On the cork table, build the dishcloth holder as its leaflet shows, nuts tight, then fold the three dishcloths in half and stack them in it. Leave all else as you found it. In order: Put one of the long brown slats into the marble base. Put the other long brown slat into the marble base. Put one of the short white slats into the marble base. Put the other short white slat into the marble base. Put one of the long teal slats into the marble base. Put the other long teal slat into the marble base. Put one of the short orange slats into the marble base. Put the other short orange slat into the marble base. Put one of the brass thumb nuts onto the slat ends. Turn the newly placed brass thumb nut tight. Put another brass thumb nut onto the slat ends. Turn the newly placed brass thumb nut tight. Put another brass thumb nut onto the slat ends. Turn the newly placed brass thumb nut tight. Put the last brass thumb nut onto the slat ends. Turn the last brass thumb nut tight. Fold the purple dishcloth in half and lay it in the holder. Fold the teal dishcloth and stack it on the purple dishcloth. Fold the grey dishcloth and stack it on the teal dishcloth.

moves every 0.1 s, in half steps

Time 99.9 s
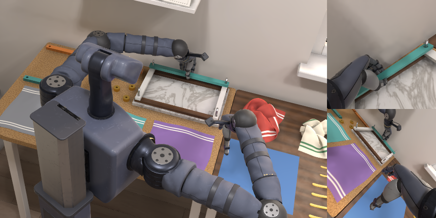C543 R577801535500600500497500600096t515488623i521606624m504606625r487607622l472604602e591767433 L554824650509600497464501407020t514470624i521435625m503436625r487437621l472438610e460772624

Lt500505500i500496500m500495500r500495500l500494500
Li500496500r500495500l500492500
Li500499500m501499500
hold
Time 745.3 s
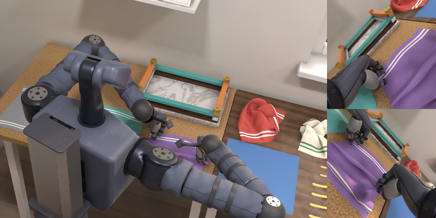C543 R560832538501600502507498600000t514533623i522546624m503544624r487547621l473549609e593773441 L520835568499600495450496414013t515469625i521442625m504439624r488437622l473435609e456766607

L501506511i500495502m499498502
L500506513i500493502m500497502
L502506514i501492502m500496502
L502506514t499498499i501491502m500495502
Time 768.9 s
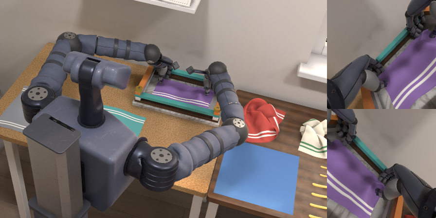C543 R572827629501600503508497600026t515527624i521567626m504569626r487570622l472569609e580781525 L527826642500600502450502413027t515473624i521434625m504429626r487433621l473431609e434769614

Rm499514502r499508502 Lm500504499
Rm499513502r499507501 Lm500504499
Rr499506501
Rm499512502r499505500
Rm499511502r499505501
Rr499504500 L502504504
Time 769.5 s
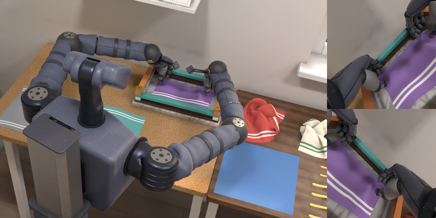C543 R572827629501600502507497600026t515527624i521567626m504569626r487569622l472569609e580781525 L527826642500600502450502413025t515473624i521434625m504433625r487433621l473431609e434768614

R501498511m499511502 L502506507
Rm499510501r500504500
Rr500504501
Rm499510501r500504501
hold
R501496508m499510502r500503500 L500500503
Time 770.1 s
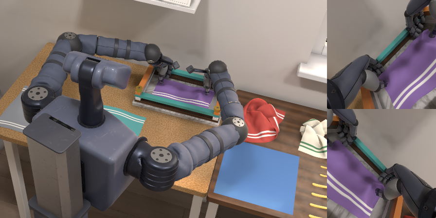C543 R572827629501600502507498600025t515527624i521567626m504567626r487568622l472569609e580781525 L527827643500600502450502413025t515473624i521434625m504433625r487433621l473431609e434769614

R501492508 L499496502
R502486507 L499490502
R503478505m499509501 L497482500
R503472502m500508501r500501500 L497474498
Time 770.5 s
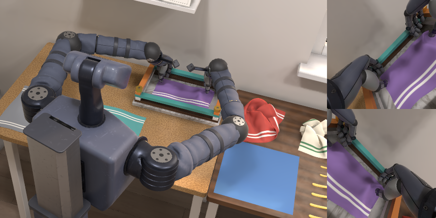C543 R572824630501600503507497600026t515527624i521566626m503570626r487571622l472569609e580779525 L527824643501600502450502413025t515473624i521434625m504433625r487433621l473431609e433768614

R503466500m500505501r500497500 L497470498
R501466496m501494499 L495466496
R499466492m501491498r500497500 L495464491
R497466488 L494466485e493478499
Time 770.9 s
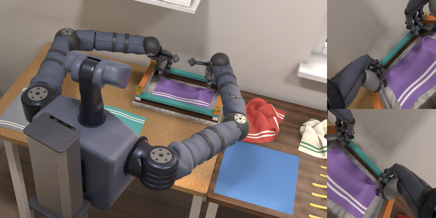C543 R572817629501600502507498600027t515527624i521566626m504570626r487568622l472569609e581776525 L526817642501600502450502413025t515473624i521434625m504433625r487433621l473431609e432764614

R495468483m500496499 L494470485e493478499
R495470481 L494470485e493482499
R495470481 L493472479e493486499
R493474477 L493476477e493488499
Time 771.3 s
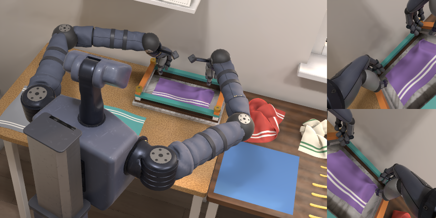C543 R572810625501600503507497600025t515527624i521566626m504567625r487567622l472569609e584773522 L525811638501600502450502413025t515473624i521434625m504433625r487433621l473431609e430760614

R491480473 L493480474e493488499
R491482473 L492482471e493488499
R491484475 L491484475e493490499
R493486479 L493488479e493492499
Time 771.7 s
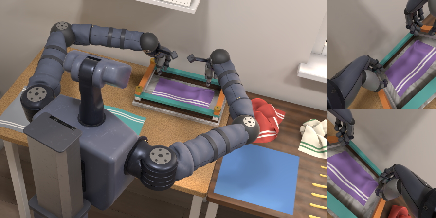C543 R570806619501600503507497600025t515527624i521566626m504567625r487567622l472569609e587771517 L523807632501600502450502413025t515473624i521434625m504433625r487433621l473431609e429758614

R494490485 L494492485
R497494490 L497494490
L499496494
R498500499
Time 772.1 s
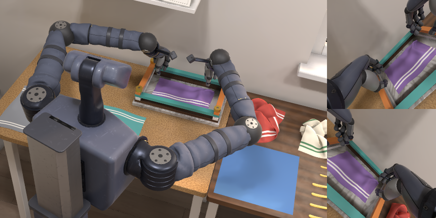C543 R569805617501600503507497600025t515527624i521566626m504567625r487567622l472569609e588770515 L522805630500600501450501413025t515473624i521434625m504433625r487433621l473431609e428757614

hold
hold
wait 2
L500498497
L498496496
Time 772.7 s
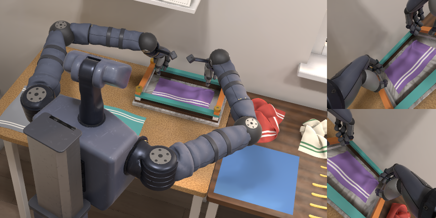C543 R569805617501600502507498600025t515527624i521566626m504567625r487567622l472569609e588770515 L522805629500600501450501413025t515473624i521434625m504433625r487433621l473431609e428757613

hold
hold
hold
B498500505
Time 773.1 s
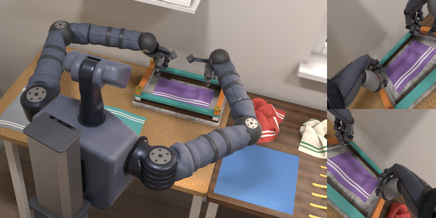C543 R569805617501600502507498600025t515527624i521566626m504567625r487567622l472569609e588770515 L522805629500600501450501413025t515473624i521434625m504433625r487433621l473431609e428757613

B490500518
B481499536
R492494497 L492496497 B473499554
R490494500 B468498563
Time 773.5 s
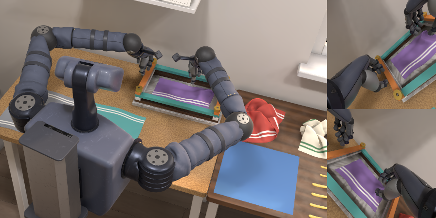C543 R549805621500600502496498600025t515527624i521566626m504567625r487567622l472569609e581770520 L501805627500600501460501408025t515473624i521434625m504433625r487433621l473431609e413757604

L494498501 B468498564
L500500500 B472498558
B478499544
B487499525
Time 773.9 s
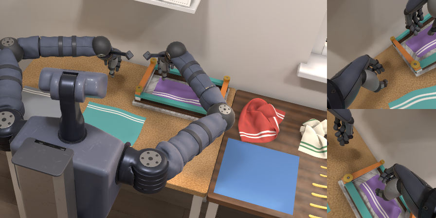C543 R522804623500600503481498598025t515527624i521566626m504567625r487567622l472569609e568770529 L474805622500600502475502403025t515473624i521434625m504433625r487433621l473431609e389757584

R506502499 L504502501
R507504501 L506502502
L506502502
hold
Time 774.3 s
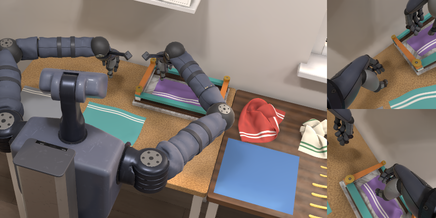C543 R522805623500600502480498598025t515527624i521566626m504567625r487567622l472569609e567770530 L474805622500600501475501403025t515473624i521434625m504433625r487433621l473431609e387757582

R497496498
hold
hold
hold
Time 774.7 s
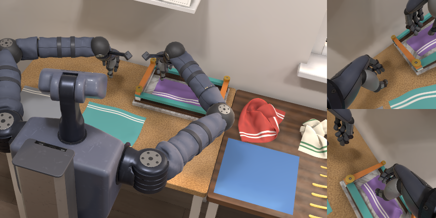C543 R522805623500600502480498598025t515527624i521566626m504567625r487567622l472569609e567770529 L474805622500600501475501403025t515473624i521434625m504433625r487433621l473431609e387757582

hold
hold
R496500492500502500500t500492500i500508500m500508500r500508500l500508500 L495500493500502500500t500509500i500491500m500491500r500491500l500490500
R491502483t500485500i500515500m500515500r500515500l500514500 L492502488500504500500t500514500i500485500m500486500r500487500l500487500
R485504470500504500500r500512500 L485504480500506500500m500487500r500487500
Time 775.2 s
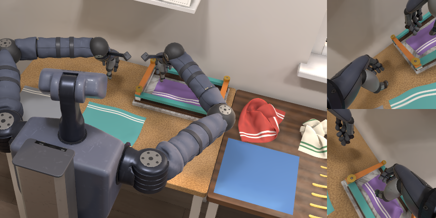C543 R521805621500600502481498598038t515521625i521573626m504573625r487574622l472576609e568770528 L473805621500600501473501404039t515480624i521426625m504426625r487426621l473423610e386757582

R481506462500508500500r500508499 L480506474500508500500l500493499
R478506454500508500500l500503500 L475508467500510500500
R475506447500508500500 L473510463500510500500l500498500
R474508446498510499500 L471510462500510500500
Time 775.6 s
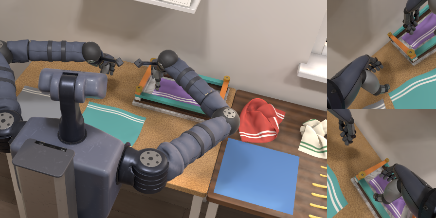C543 R517806611500600503487497599054t515512624i521581626m504581625r487582621l472584609e572771525 L468807614500600502467502406053t515487624i521419625m504419625r487419621l473416609e378758580

R472508445497510500500 L471508462500512500500
R472508445499510502500 L470510464498512499500
R472508445500510500500 L471510462498512499500e464500484
R474506446498510499500 L473510463500512500500
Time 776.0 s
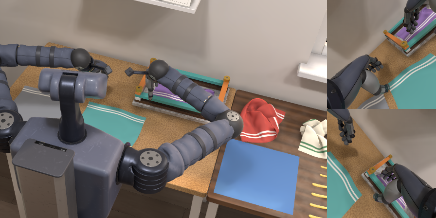C543 R511808599500600503495497600054t515512624i521581626m504581625r487582621l472584609e574771522 L461809606501600502459502409053t515487624i521419625m504419625r487419621l473416609e369760577

R473506448498508499500 L475512464500510500500
R473510448500508500500 L476518463499506502500
R473516448499508502500 L479522463499504502500
R473522450497506500500 L480524464500504500500
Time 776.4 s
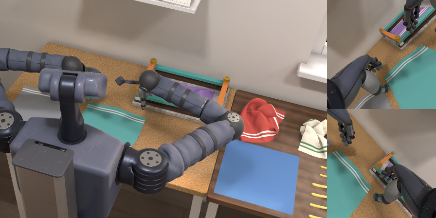C543 R505810587500600503502497600055t515512624i521581626m504581625r487582621l472584609e575772521 L456812597501600502454502411053t515487624i521419625m504419625r487419621l473416609e363761574

R473526453498504499500 L482524465500504500500
R472528455500504500500 L480524464500504500500
R473530453500506500500 L480524464500504500500
R473530453 L480524464500504500500
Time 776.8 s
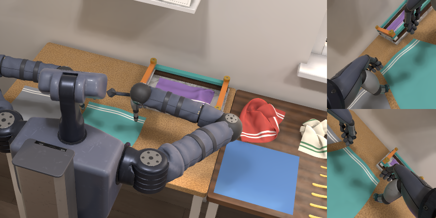C543 R499817577501600502506498600055t515512624i521581626m504581625r487582621l472584609e574775522 L452818590501600502451502413053t515487624i521419625m504419625r487419621l473416609e358765571

R474528456500504500500 L482524465499504502500e480506489
R476526460500504500500 L484522469499504502500e482504491
R480522464498504499500 L487518472e488504493
R486518473 L489514478500502500500e488508493
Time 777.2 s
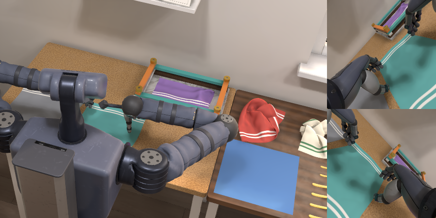C543 R494822568501600503509497600055t515512624i521581626m504581625r487582621l472584609e571778525 L449823582501600502449502414053t515487624i521419625m504419625r487419621l473416609e355766569

R489514481499502502500 L491510485e489508494
R495506491 L496504492
R498500496500500500500
hold
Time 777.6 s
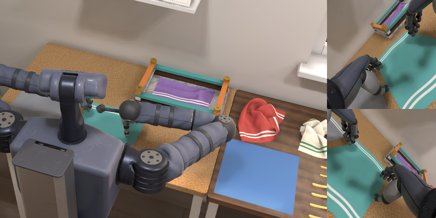C543 R493824565501600502510498600055t515512624i521581626m504581625r487582621l472584609e570780526 L447824580501600502448502415053t515487624i521419625m504419625r487419621l473416609e354767568

hold
R502504501 L502504501
R502508501 L502508501
R502512501 L502512501
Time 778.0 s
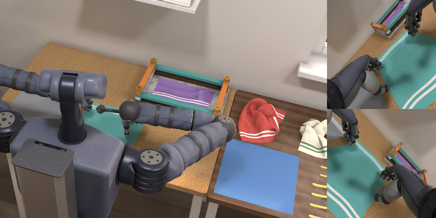C543 R493825565501600502509498600055t515512624i521581626m504581625r487582621l472584609e570780526 L448825581501600502448502414053t515487624i521419625m504419625r487419621l473416609e354768568

R500514503 L503514502
R502518504 L506518502
R503522502 L506522502
R503522502 L503522502
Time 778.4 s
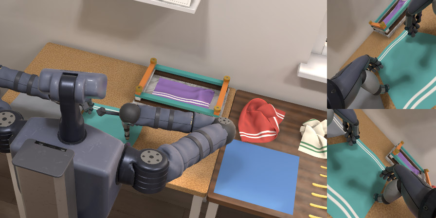C543 R493829566501600502509498600055t515512624i521581626m504581625r487582621l472584609e570782525 L449829581501600502448502414053t515487624i521419625m504419625r487419621l473416609e355770569

R502522501 L502522501
R500520500 L502520501
R500518500 L500516500
R500512500 L500512500
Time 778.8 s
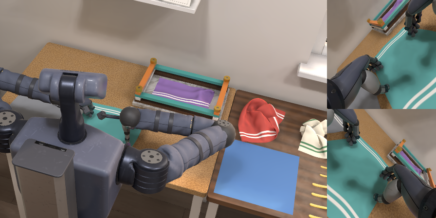C543 R493833566501600502509498600055t515512624i521581626m504581625r487582621l472584609e570785524 L449833581501600502448502415053t515487624i521419625m504419625r487419621l473416609e356772570

R500508500 L500508500
L500506500
R498502499
hold
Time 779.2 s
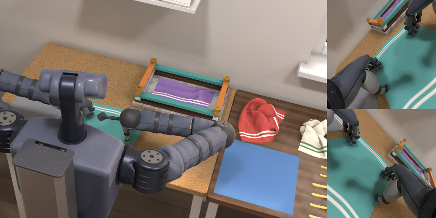C543 R493834566501600502509498600055t515512624i521581626m504581625r487582621l472584609e570785524 L449834582501600502448502414053t515487624i521419625m504419625r487419621l473416609e356773570

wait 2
R501502498 L500502500
R500504500 L500506500
R500506500 L500508500
L500506500
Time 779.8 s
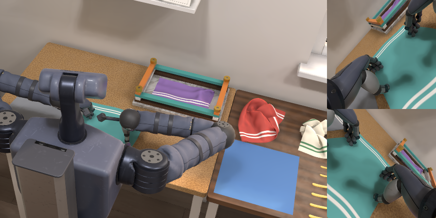C543 R493835566501600502509498600054t515512624i521581626m504581625r487582621l472584609e570786524 L449835582501600502448502414054t515488624i521419625m504419625r487419621l473416609e356774570

R502504501 L500508500
hold
R502506501 Lt500500501
hold
R500508500 L500506500
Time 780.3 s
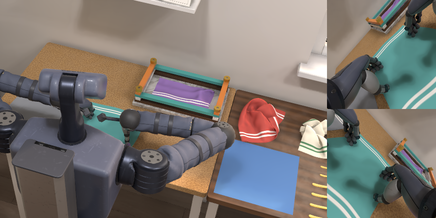C543 R493835566500600502509498600055t515512624i521581626m504581625r487582621l472584609e570786524 L449835581500600502448501414053t515487625i521419625m504419625r487419621l473416609e356774570

hold
hold
R502506501 Lt501501500
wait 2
Rt500506500i500495499m500495500r500495500l500496500 Lt501496500i500505500m500505500r500505500l500504500
Lt501495500
Ri500495500m500495500r500495500l500496500 Li500505500m500505500r500505500l500504500
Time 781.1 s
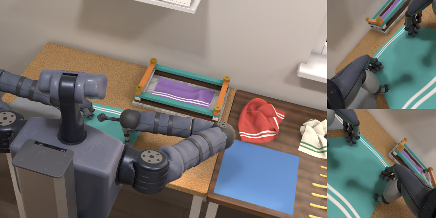C543 R493835566500600502509498600050t515513624i521578625m504578625r487579621l473581609e570786524 L449835581500600502448501415049t514487624i521422625m504422625r487422621l473419609e356774570

Ri500496500m500495500r500495500l500496500 Li500505500m500505500r500505500l500504500
Rt500505500i500496500m500495500r500495500l500496500 Lt501495500i500505500m500505500r500505500l500504500
Rt500501500i500495500m500495500l500496500 Lt501500500i500505500m500505500r500505500l500504500
Ri500496500m500495500r500496500l500496500 Li500505500m500505500r500505500l500504500
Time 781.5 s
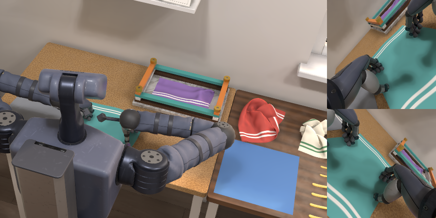C543 R493835566500600502509498600044t515513624i521573625m504572625r487573621l473576609e570786524 L449835581500600501448501415043t514486624i521428625m504428625r487428621l472424609e356774570

Ri500496500m500495500r500496500l500496500 Li500505500m500505500r500504500l500504500
Rt500501500i500496500m500495500r500496500l500496500 Li500505500m500505500r500504500l500504500
Ri500496500m500495500r500496500l500495500 Li500505500m500505500r500504500l500505500
Ri500496500m500495500r500496500l500495500 Li500505500m500505500r500504500l500505500
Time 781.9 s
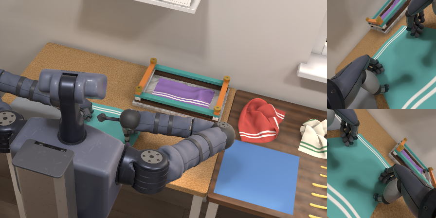C543 R493835566500600502509498600040t515513624i521568625m504566625r487568621l473571609e570786524 L449835581500600502448502415038t514487624i521433625m504434625r487433621l472429609e356774570

R502508501i500496500m500495500r500496500l500495500 Li500505500m500505500r500504500l500505500
Ri500496500m500495500r500496500l500495500 Li500506500m500505500r500504500l500505500
Ri500496500m500495500r500496500l500495500 L497508500i500507499m500505500r500504500l500505500
Ri500496500m500495500r500496500l500495500 Li500508499m500505500r500504500l500506500
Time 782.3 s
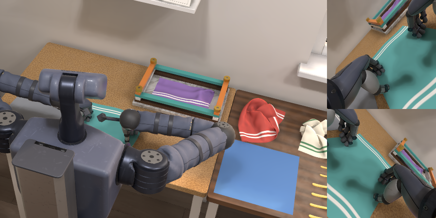C543 R493835566500600502509498600034t515513624i521563625m504560625r487563621l473565609e570786524 L449835582501600502448502414035t515488624i521436626m504440625r487438621l472435609e356774570

Ri500496500m500495500r500496500l500494500 Li500503499m500505500r500504500l500506500
Ri500495500m500495500r500496500l500495500 Lm500505500r500504500l500506500
Ri500495500m500495500r500496500l500494500 Lm500505500r500505500l500506500
Ri500495500m500494499r500496500l500494500 Lm500505500r500505500l500506500
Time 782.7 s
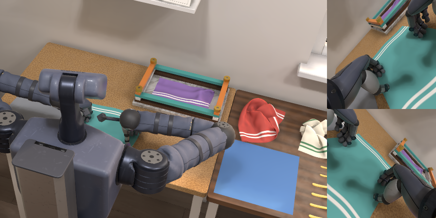C543 R493835566500600502509498600030t515512624i521558625m504556626r487559621l473559609e570786524 L449835581501600502448502415030t515487624i521439625m504445626r487443621l472443609e356774570

Ri500495500m500499499r500496500l500494500 Lt500494500i500501500m500501499r500505500l501503500
Ri500495500r500496500l500494500 L498508499t501481498i500507498m500504498
Ri500495500r500495500l500494500 Lt502469494i499513496m500507497r500503500l500501500
Ri500494499r500495500 Lt503462490i499516494m501509496
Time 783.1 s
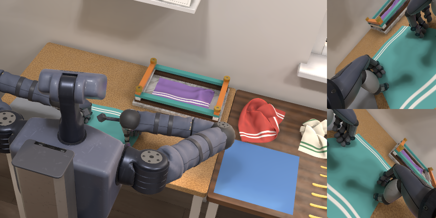C543 R493835566501600502509498600027t515513624i522553626m504555625r487554621l472551610e570786524 L449835581500600501448501415017t515479624i521445624m504449624r487448621l473446609e356774570

Rt500506500r500495500l500499500 L501506506t503468490i499513495m501508497r500503500l500503500
Rt501520498i499493497m500497499r500495500l500500499 Lt502484494i500510497m500507498r500505500l500505500
R500506500t502532494i498489495m500494497 L500502500t502486495i499511497m500507499r500504500
Rt503540489i498486493m501491496l500499500 Lt502485494i499512496m500507498
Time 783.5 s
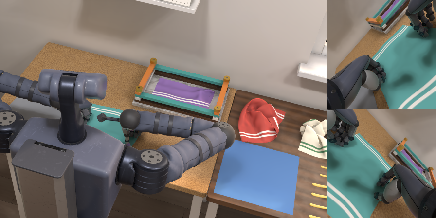C543 R493835566501600501509499600011t515523624i520544623m504552624r487548622l473549609e570786524 L449836581501600502448502414000t516459620i521451623m504456623r487452622l472450610e356774570

R500500503500500500500t503532490i499488494m501491497 L502502501t499504504i500499502m500498502
Ri499488494m500493499 Lt500502504i501499502m500497502
Rt503519493m500495500 L499502502t500501503i500500501
Rt503520492m500495499 Lt500497501i500502500
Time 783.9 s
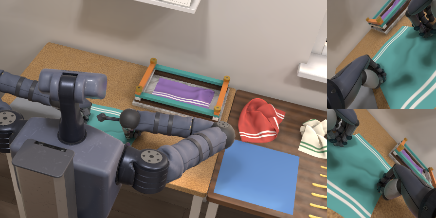C543 R493835566501600501509499600000t515537621i520545624m504544622r487547621l473549609e570786524 L449836581501600502448502415000t515461624i521451625m504454625r487453622l472451610e356774570

Rt503521492m501494499 Lt500497501i500503499
R500500500m500496499r500501500l500501500 L499504502t500502500i500494500m500488500r500490500l500493500
R500494500t502509497i500499499m499507502r499510502l497509502 L499500502t500513500i500486501m500482501r500483501l499481500
R500488500t501489502i501521503m499525503r499524502l497523502 L500494500t500524499i501478500m500474501r499475501l500474500
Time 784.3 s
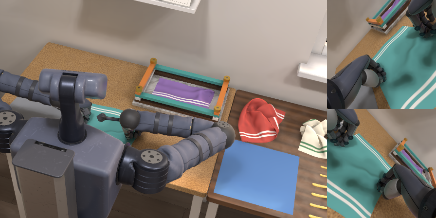C543 R493835566501600501509498600000t515538622i521546624m504544624r487549622l472551610e570786524 L449835581501600502448502415002t515462624i521446625m504445625r487445622l472445610e356774570

R500484500t500475502i501531502m498535502r500528501l499530500 L500486500t500534498i500473500m500476501r500477500l500476501
R500484500t500473503i501529502m500525501r500525499 L498482499t500521499m500482500l500485500
R500484500t499483501i500520499m500515499r501514498 L498482499t499508500r501489499l501489499
R500484500m501507499r501507499l502507499 L500484500t499498501l501494499
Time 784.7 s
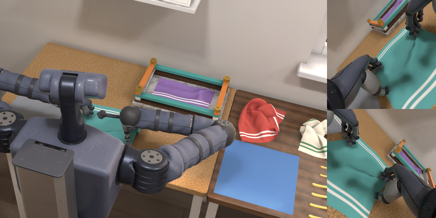C543 R493831566501600501509498600048t515514625i522577626m503576626r487579622l471580610e570784524 L449832581501600502448502415056t515491624i521420626m504420626r487422622l471420610e355772569

R500486500i499504499 L502486501t500496501
R500490500t500499500 L502490501
Rm500501500 L500496500
hold
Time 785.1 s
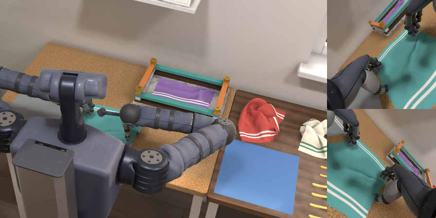C543 R493829566501600502509498600054t515512624i521581625m504581625r487582622l473584610e570782525 L449830581501600502448502414054t515488625i521419625m504419626r488418621l472416609e355771569

hold
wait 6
R500502500
R500502503 L498502499
R501504506 L498504499
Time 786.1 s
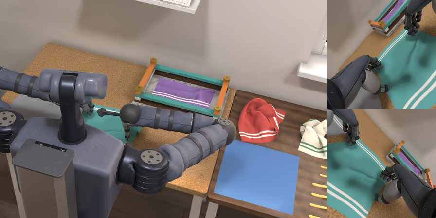C543 R493830566501600501509499600054t515512624i521581625m504581625r487582622l473584610e570783525 L449830581501600502448502414054t515488625i521419625m504419626r488418621l472416609e355772569

R502506507 L498506499503500500500
R502508507503498500500 L497508498
R504508508 L497510498501498498500
R502510507 L498510499
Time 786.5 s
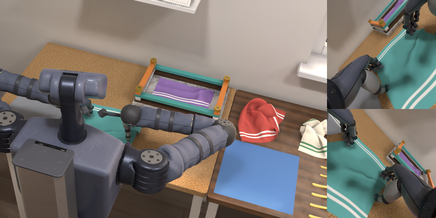C543 R494831568501600503508497600054t515512624i521581625m504581625r487582622l473584610e571783524 L448832581501600503449503414054t515488625i521419625m504419626r488418621l472416609e355773569

R500512503 L500510500
R500512500 L500508500
R500510500 L500506500
R500506500 L500506500
